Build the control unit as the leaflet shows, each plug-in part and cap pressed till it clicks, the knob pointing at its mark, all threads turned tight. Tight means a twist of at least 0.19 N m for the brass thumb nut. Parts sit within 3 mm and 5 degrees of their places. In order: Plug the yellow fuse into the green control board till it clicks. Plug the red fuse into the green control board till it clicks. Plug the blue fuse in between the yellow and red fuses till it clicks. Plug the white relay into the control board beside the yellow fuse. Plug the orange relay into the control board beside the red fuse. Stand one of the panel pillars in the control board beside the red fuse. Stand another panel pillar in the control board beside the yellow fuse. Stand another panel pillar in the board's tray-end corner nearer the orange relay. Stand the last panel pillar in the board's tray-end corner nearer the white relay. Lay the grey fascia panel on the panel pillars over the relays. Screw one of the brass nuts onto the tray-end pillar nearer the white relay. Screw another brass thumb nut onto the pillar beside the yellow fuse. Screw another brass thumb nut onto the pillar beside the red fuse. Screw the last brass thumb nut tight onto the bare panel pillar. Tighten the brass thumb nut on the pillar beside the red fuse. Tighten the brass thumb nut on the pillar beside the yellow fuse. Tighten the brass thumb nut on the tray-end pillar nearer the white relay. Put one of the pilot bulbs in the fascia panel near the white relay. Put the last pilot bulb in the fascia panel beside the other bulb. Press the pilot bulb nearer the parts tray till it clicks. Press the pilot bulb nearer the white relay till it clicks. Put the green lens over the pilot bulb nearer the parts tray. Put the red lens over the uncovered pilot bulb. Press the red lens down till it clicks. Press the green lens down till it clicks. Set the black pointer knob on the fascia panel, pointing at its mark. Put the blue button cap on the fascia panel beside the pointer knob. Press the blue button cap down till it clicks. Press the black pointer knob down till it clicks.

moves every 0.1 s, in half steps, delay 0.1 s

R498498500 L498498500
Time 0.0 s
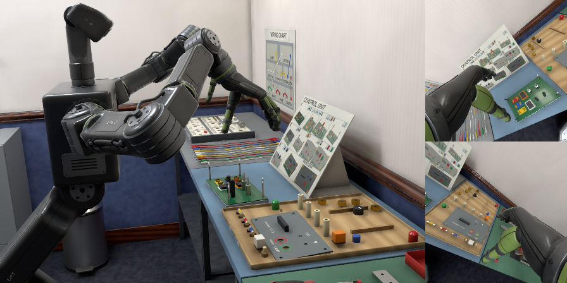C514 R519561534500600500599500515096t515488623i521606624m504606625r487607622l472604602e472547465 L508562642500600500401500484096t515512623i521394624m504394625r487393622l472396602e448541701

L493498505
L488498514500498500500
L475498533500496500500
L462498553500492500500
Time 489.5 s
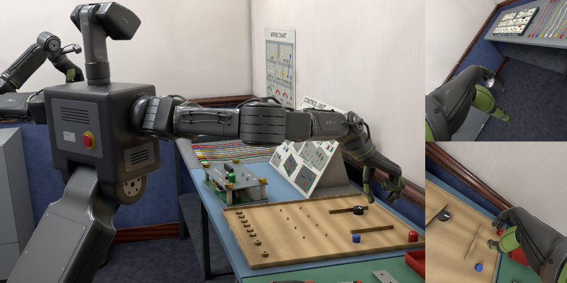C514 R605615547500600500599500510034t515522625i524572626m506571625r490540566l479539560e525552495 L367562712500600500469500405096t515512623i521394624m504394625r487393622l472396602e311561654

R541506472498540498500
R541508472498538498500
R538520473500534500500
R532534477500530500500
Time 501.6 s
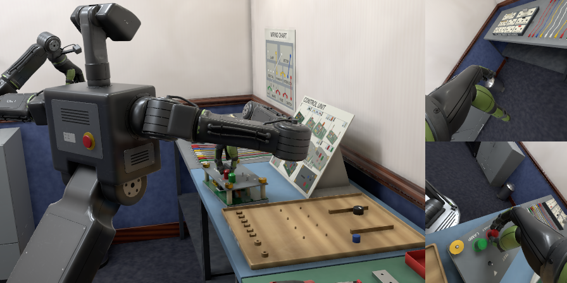C514 R506618627497600498426499568017t515531624i525561626m506564625r490543556l478542551e545574541 L367562712500600500469500405096t515512623i521394624m504394625r487393622l472396602e311561654

Rt500492500i500510500m500508500r500498504l500498504
Rt500495500i499507500l500499503
Rm500502500r500498507l501498506
R500496498l500500503
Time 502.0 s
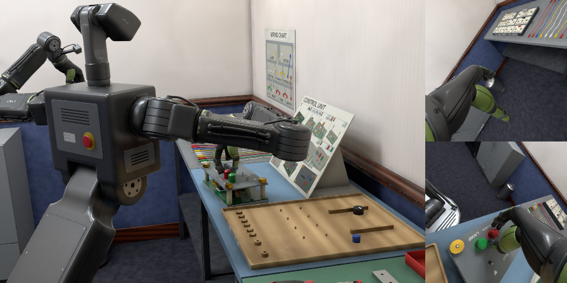C514 R506618627497600498426499568032t515524624i524570626m506571625r490541559l478541554e545574541 L367562712500600500469500405096t515512623i521394624m504394625r487393622l472396602e311561654

R500486498l500500503
R502474500502500500500r500500502l500500502
R504464501507500509500r500500502
R504460499511500520500r500500502
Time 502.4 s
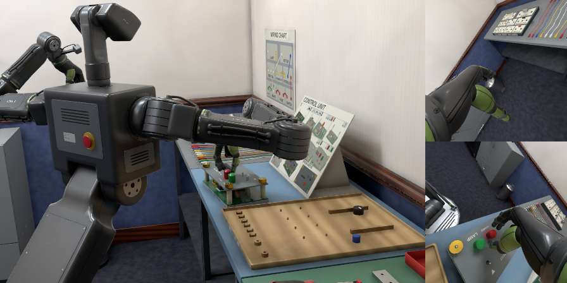C514 R506614627497600499426498567031t515524624i523570626m506570625r490541564l478540558e545573541 L367562712500600500469500405096t515512623i521394624m504394625r487393622l472396602e311561654

R507470497514500526500l501500501
R509484497518500531500r500499501
R506494499516500529500l500499501
R506498499513502522500l500499501
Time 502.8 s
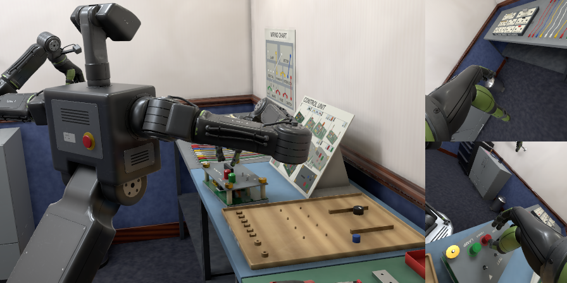C514 R507609627477597511429476566031t515524624i523570626m506570625r490540566l479540559e544574535 L367562712500600500469500405096t515512623i521394624m504394625r487393622l472396602e311561654

R504500501
hold
hold
hold
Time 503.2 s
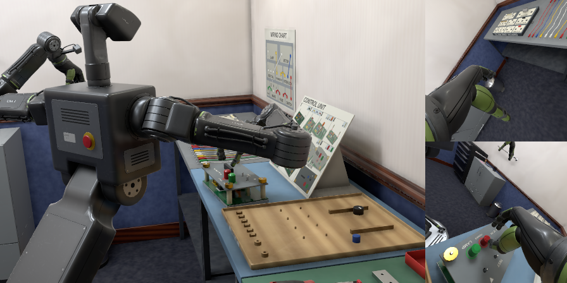C514 R507609628471594515431468565031t515524624i523570626m506570625r490540566l479539560e543576533 L367562712500600500469500405096t515512623i521394624m504394625r487393622l472396602e311561654

hold
hold
R498500498
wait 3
Rt505502500i501504500
Rt528513498i502523500m500514504r500499504l500500501
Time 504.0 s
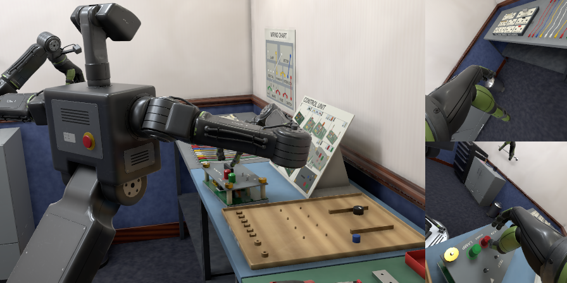C514 R507609628471594515431468565031t515524624i523570626m506570625r490540566l479539560e543576533 L367562712500600500469500405096t515512623i521394624m504394625r487393622l472396602e311561654

Rt547534486i503546492m500539503r498509534l500500514
Rt547552469i502562475m499568487r493550554l492522540
Rt522561457i501546476m498564476r493595533l483565537
Rt497551461m498542476r494596498l481577514
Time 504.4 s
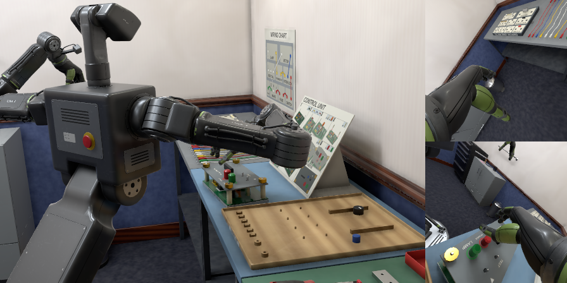C514 R507609627471594515431469565044t561553613i526615619m506609628r488548601l479540577e543576532 L367562712500600500469500405096t515512623i521394624m504394625r487393622l472396602e311561654

Rt485531477i500509491m499517486r498559477l487562487
Rt493510493i499500500m499504496l496526484
Rt496494506i493479517m499480514r500497503l500507494
Rt494479512i490444528m499432519r503451521l502481511
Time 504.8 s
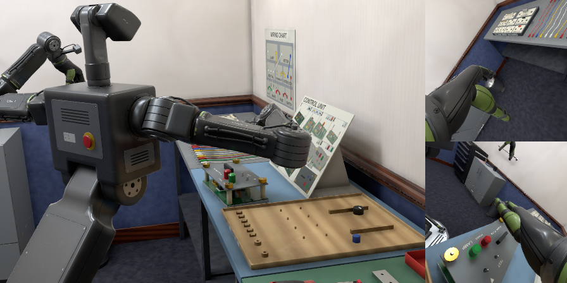C514 R507609627471594515431469565028t559602575i526640600m505651604r482643600l460619589e543576533 L367562712500600500469500405096t515512623i521394624m504394625r487393622l472396602e311561654

Rt483466512i493420522m501401488r506408502l511439510
Rt472457503i498429507m502418459r507409463l516422482
Rt470461494i500459497m502460456r505447450l514443460
Rt479474494i500486497l509478465
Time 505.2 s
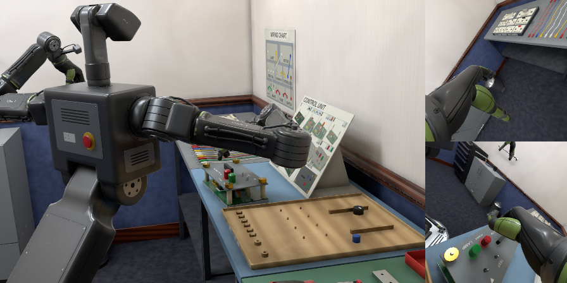C514 R507609627471594515431469565000t543571588i517565628m505553601r488554604l469561599e543576533 L367562712500600500469500405096t515512623i521394624m504394625r487393622l472396602e311561654

Rt490490495i500497499m501498493l504497485
Rt494497496m500500494r500500494l501500494
R500506498502500502500t498498499
R502516500t498498499m500500497
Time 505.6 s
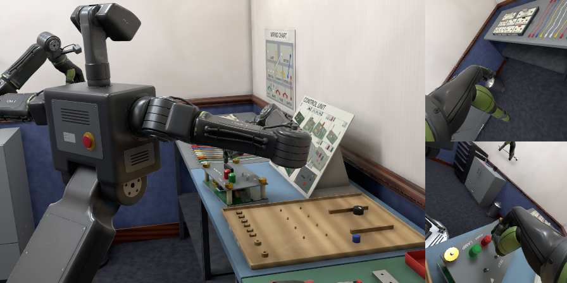C514 R507609627471594515431468565000t523546582i517549625m506543577r490540570l478538563e543576532 L367562712500600500469500405096t515512623i521394624m504394625r487393622l472396602e311561654

R502526500502500500500i500499500
R502530500502500500500t499500498
R500530498e498502500
R500526498
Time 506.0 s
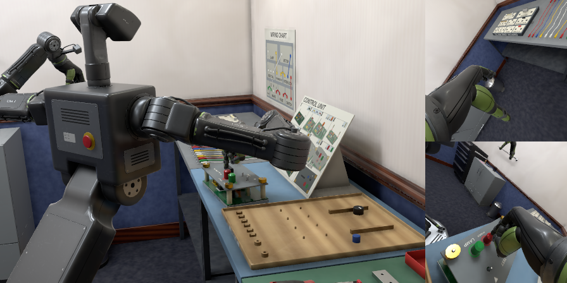C514 R507614628470594516431467565000t521544581i517547624m506544574r490540566l478539560e543578532 L367562712500600500469500405096t515512623i521394624m504394625r487393622l472396602e311561654

R503530496
R503538496i500501500
R501542496498498500500
hold
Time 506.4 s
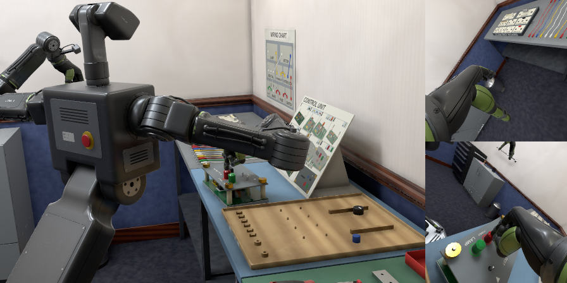C514 R507615628469593518432465564000t521544580i517548624m506544574r490540566l478539560e543577532 L366562711500600500469500405096t515512623i521394624m504394625r487393622l472396602e311561654

Ri499501500
hold
hold
R502522498
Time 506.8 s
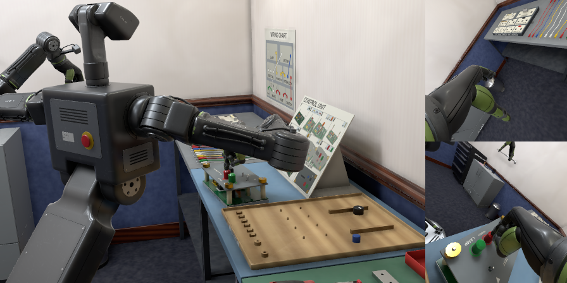C514 R507615628469593519432464564000t521544580i517547624m506544574r490540566l478539560e543578532 L366562712500600500469500405096t515512623i521394624m504394625r487393622l472396602e311561654

R502506498
R500492498
R503480494
R507476479
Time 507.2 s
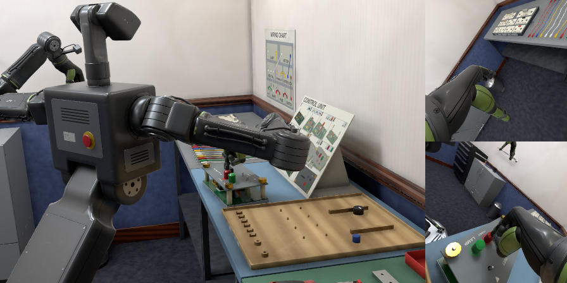C514 R507614628469594516431466564000t521544580i517546624m506544574r490540566l478539560e543577532 L367562712500600500469500405096t515512623i521394624m504394625r487393622l472396602e311561654

R512482461i500501500
R513492451
R515502454
R510516471i500501500
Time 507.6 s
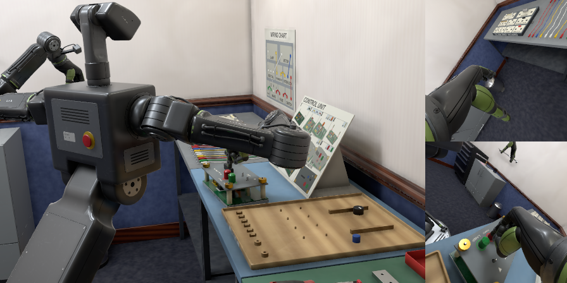C514 R510611620470594517431466564000t521544580i518546624m506544574r490540566l478539560e542574525 L367562712500600500469500405096t515512623i521394624m504394625r487393622l472396602e311561654

R504526488
R500530498
R500528500i500501500
R502534498
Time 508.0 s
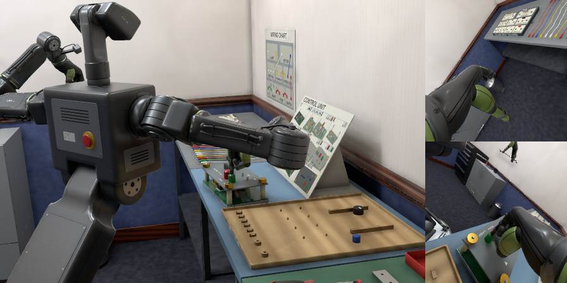C514 R510615617469594517431466564000t521544580i518545623m506544574r490540566l478539560e541573522 L366562712500600500469500405096t515512623i521394624m504394625r487393622l472396602e311561654

R502540498i500501500
R502542498
hold
Ri499502501
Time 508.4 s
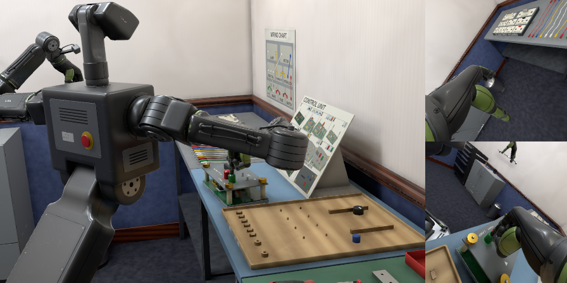C514 R510615617469593518432465564000t521544580i518545623m506544574r490540566l478539560e540574522 L366562711500600500469500405096t515512623i521394624m504394625r487393622l472396602e311561654

hold
R502538498i499503501
R502524500i499505502
R502506500
R500492500i499506502
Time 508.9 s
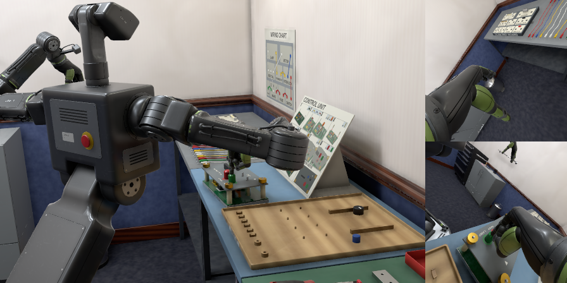C514 R511615617469593517431465564000t521544580i517546624m506544574r490540566l478539560e541574522 L366562712500600500469500405096t515512623i521394624m504394625r487393622l472396602e311561654

R500480502
R500470502i499502500
R500470500i500497499
R500480498
